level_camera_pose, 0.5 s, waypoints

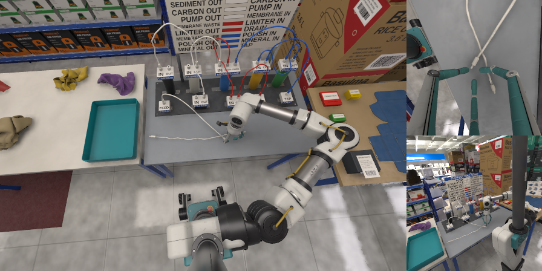R 153 925 341, 0 100 0, 65 0 76, 30, tips 0 -22 199, 18 11 199, -18 10 199. Base. Camera 1738, 0 93 36, 100 1 0
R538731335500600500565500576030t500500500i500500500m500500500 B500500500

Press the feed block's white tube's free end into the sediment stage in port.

R533742338500600500564500577026t500502500i498499501m502499500
